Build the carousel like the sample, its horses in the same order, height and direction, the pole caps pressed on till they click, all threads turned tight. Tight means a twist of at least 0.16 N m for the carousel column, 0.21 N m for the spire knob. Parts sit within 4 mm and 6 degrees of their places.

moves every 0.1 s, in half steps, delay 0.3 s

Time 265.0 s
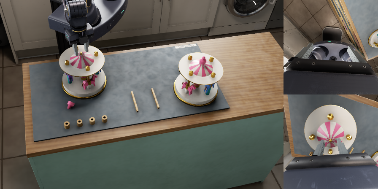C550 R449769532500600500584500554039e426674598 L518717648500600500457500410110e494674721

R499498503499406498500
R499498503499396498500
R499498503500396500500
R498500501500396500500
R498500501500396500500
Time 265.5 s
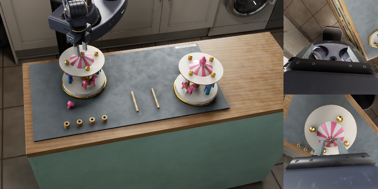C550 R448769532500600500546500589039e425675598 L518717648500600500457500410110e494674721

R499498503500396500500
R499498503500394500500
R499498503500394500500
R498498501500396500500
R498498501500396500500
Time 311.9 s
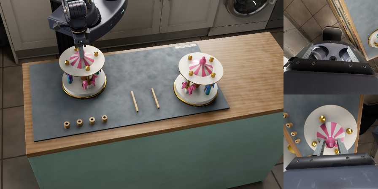C550 R448770532501600500470500595039e423675597 L518717648500600500457500410110e494675721

R499498503500382500500
R499498503500384500500
R498498501500384500500
R498498501500382500500
R499500503500382500500
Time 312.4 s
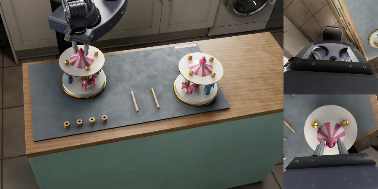C550 R448770533500600501401500515039e423675597 L518717648500600500457500410110e494675721

R499500503500382500500
R499498503499382498500
R498498501500382500500
R498498501500382500500
R499498503500384500500
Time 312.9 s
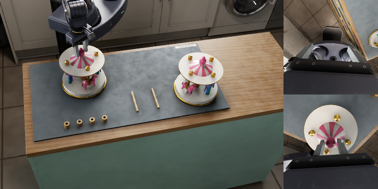C550 R448770533500600500442500419039e423676597 L518717648500600500457500410110e494675721

R499498503500382500500
R499498503500382500500
R498500501500384500500
R498500501499384498500
R499498503499386498500
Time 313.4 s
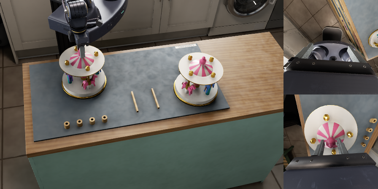C550 R448770533500600500547500412039e422676597 L518717648500600500457500410110e494675721

R499498503500406500500
R499498503500432500461
R499498503500464500500
hold
hold
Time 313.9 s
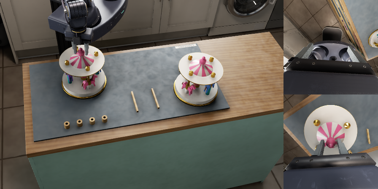C550 R448770533500600500600500495039e421676597 L518717648500600500457500410110e494675721

hold
hold
R498500501500504500500
R498500501500524500500
R498500501500550500500
R498500501500580500500
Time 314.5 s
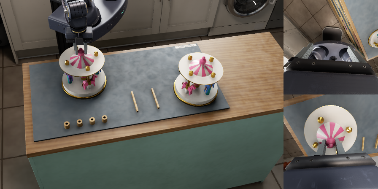C550 R448770533500600500599500511029e421676597 L518717648500600500457500410110e494675721

R498500501500606500500e508498502
R498500501500616500500
R498500501500616500500
R498500501500616500500
R498500501500618500500
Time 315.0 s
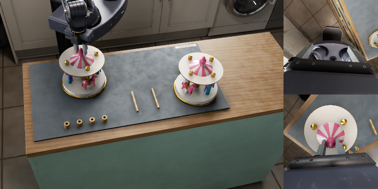C550 R448770533500600500589500454029e422676597 L518717648500600500457500410110e494675721

R498500501500616500500
R498500501500618500500
R498500504500618500500
R498500504501618502500
R499500503501616502500
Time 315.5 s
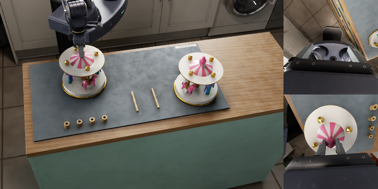C550 R448770532500600500499500400029e423675597 L518717648500600500457500410110e494675721

R498500504500618500500
R498500504500616500500
R499500503500618500500
R499500503500616500500
R499500503500620500500
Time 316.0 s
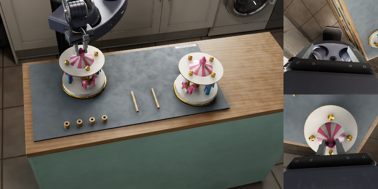C550 R448770532500600500410500456029e423675597 L518717648500600500457500410110e494675721

R499500503500620500500
R499500503500618500500
R499500503500618500500
R499500503500618500500
R499500503500618500500e508498502
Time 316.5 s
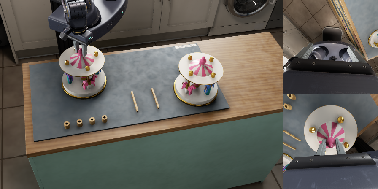C550 R448770532500600500421500561029e423675597 L518717648500600500457500410110e494675721

R499500503500618500500
R499500503500618500500
R499500503500614500500
R499500503500594500500
R499500503500566500511
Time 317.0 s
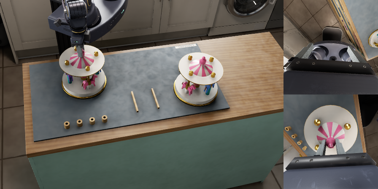C550 R448770533500600500519500598029e424675598 L518717648500600500457500410110e494675721

R498500501500536500500
hold
hold
hold
hold
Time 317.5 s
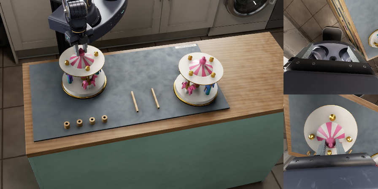C550 R448771533500600500581500559034e425675598 L518717648500600500457500410110e494675721

R499498503500476500500
R499498503500448500500
R499498503500420500500
R499498503500398500500
R499498503500386500500
R498498501500386500500
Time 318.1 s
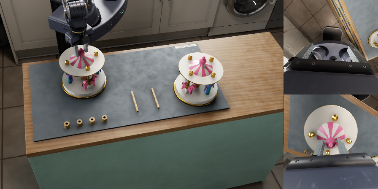C550 R448771533500600500569500573040e424675598 L518717648500600500457500410110e494675721

R498498501500386500500
R499498503500388500500
R499500503500386500500
R499500503500386500500
R498498501500384500500
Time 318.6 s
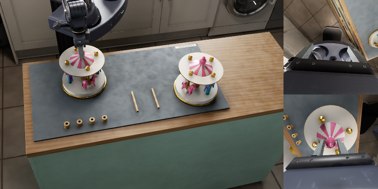C550 R448770533500600500474500597040e424675598 L518717648500600500457500410110e494675721

R498498501500386500500
R499498503500386500500
R499498503500386500500
R499498503500386500500
R498500501500384500500
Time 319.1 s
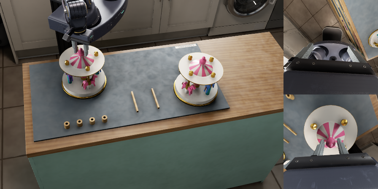C550 R448770532500600500403500523040e423675597 L518717648500600500457500410110e494675721

R498500501500386500500
R499498503500386500500e504498500
R499498503500386500500
R498498501500386500500
R501498502500386500500
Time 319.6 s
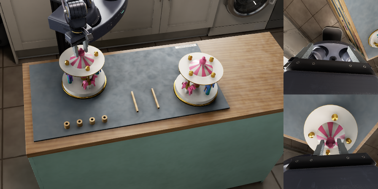C550 R448771532500600500434500425040e422676597 L518717648500600500457500410110e494675721

R499498503498388501500
R499500503500384500500
R499498503500384500500
R498498501500386500500
R498498501499390498500
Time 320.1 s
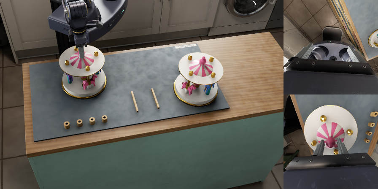C550 R448770533500600500534500406040e422675597 L518717648500600500457500410110e494674721

R499500503499410498500
R499500503500432500460
R499498503500464500500
hold
hold
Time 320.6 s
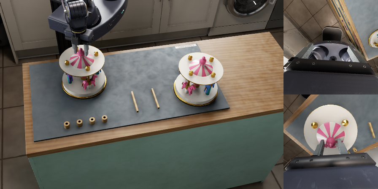C550 R448771533500600500598500478040e422675597 L518717648500600500457500410110e494674721

hold
hold
R498498501500504500500
R498498501500524500500
R499498503500550500500
R499498503500578500500
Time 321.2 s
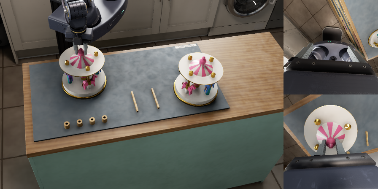C550 R448771533500600500600500494029e422676597 L518717648500600500457500410110e494674721

R499498503500600500500
R499498503500612500500
R498498501500612500500
R498498501500614500500
R499498503500616500500
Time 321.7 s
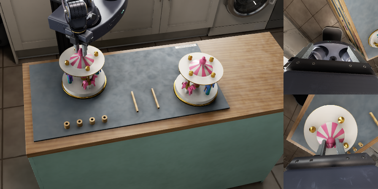C550 R448771533500600500581500441029e422675597 L518717648500600500457500410110e494674721

R499498503500612500500
R499498503500612500500
R499498503500614500500e508500502
R499498503500616500500
R499498503500616500500
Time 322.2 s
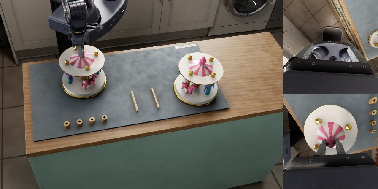C550 R448771533500600500487500401029e422675597 L518717648500600500457500410110e494674721

R499498503500612500500
R499498503500612500500
R499498503500610500500
R499498503500590500500
R499498503500568500500
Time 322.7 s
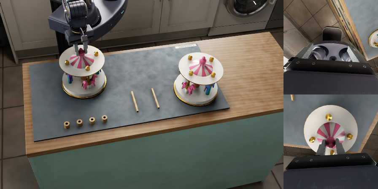C550 R448771533500600500407500464029e423675597 L518717648500600500457500410110e494675721

R499498503500552500500
R499498503500544500500
R499498503500542500500
R499498503500542500500
R499498503500540500500
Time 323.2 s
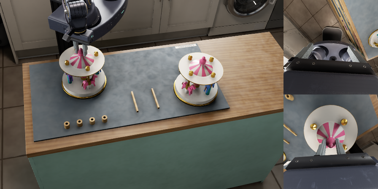C550 R448771533500600500408500539029e423675597 L518717648500600500457500410110e494675721

R499498503500542500500
R499498503500542500500
R499498503500542500500
R499498503500540500500
R499498503500540500500
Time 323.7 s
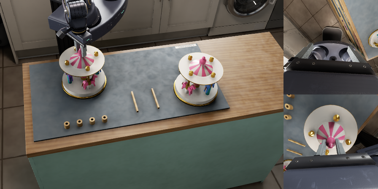C550 R448771533500600500430500572029e423675597 L518717648500600500457500410110e494675721

R499498503500540500500
R499498503500538500500
R499498503500524500500
hold
hold
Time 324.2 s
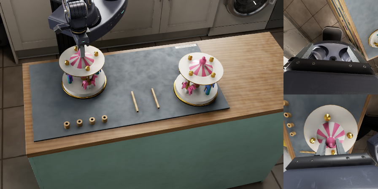C550 R448771533500600500463500593029e423675597 L518717648500600500457500410110e494675721

R499498503500514500500
R499498503500526500500
R499498503500520500500
hold
hold
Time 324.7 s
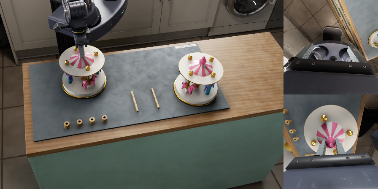C550 R448771533500600500476500597029e424675597 L518717648500600500457500410110e494675721

R499498503500502500511
hold
hold
hold
hold
hold
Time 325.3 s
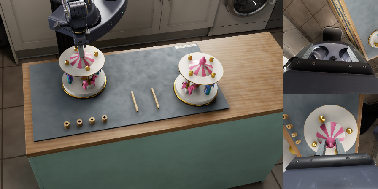C550 R448771533500600500484500599030e424675597 L518717648500600500457500410110e494675721

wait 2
R498480501
R498458501500500500530
R499436503e509492530
R500424507
R494420525
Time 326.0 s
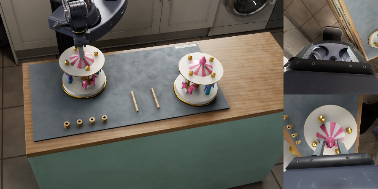C550 R448769533500600500484500599040e424675598 L518717648500600500457500410110e494675721

R493428549
R488442573
R486460588
R486468593
R488472587
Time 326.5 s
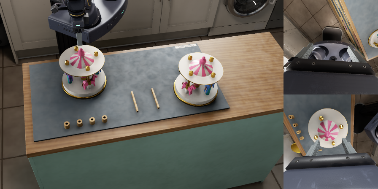C550 R447750538500600500484500599070e425673611 L518717648500600500457500410110e494675721

R491478569
R492486545
R495494519
R497498507
hold
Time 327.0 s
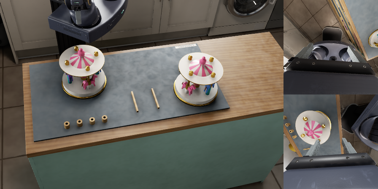C550 R445741560500600499484501599070e426675636 L518717649500600500457500410110e494675721

hold
hold
hold
R499500498
hold
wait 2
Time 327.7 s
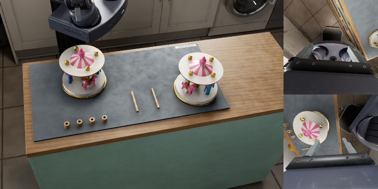C550 R444741563500600500484500599070e426676638 L518717648500600500457500410110e494675721

hold
hold
hold
hold
hold
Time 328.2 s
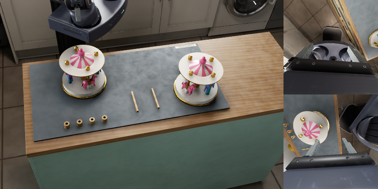C550 R444741562500600500484500599070e426676638 L518717648500600500457500410110e494675721

hold
hold
hold
hold
hold
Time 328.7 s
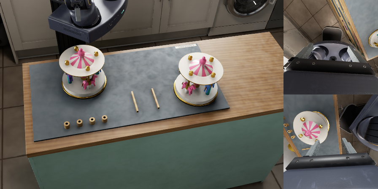C550 R444741562500600500484500599070e426676638 L518717648500600500457500410110e494675721

done
